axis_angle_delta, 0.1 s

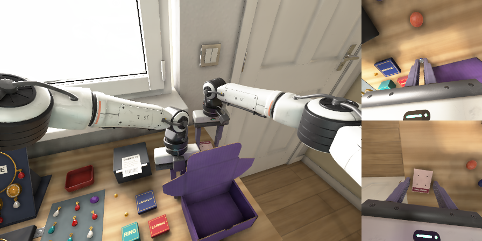R 618 -173 32, 0 0 -100, -4 100 0, 72. L 428 -34 17, -26 -1 -97, 7 -100 -1, 13. Base. Camera 157 -10 515, 80 -9 -60, -11 -99 0

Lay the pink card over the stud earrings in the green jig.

right position: 0.0 0.0 -1.0; rotation: -0.22 -0.98 0.03 0.2
left position: 0.0 0.0 0.0; gripper: 1.1
base: 0.0 0.0 0.0
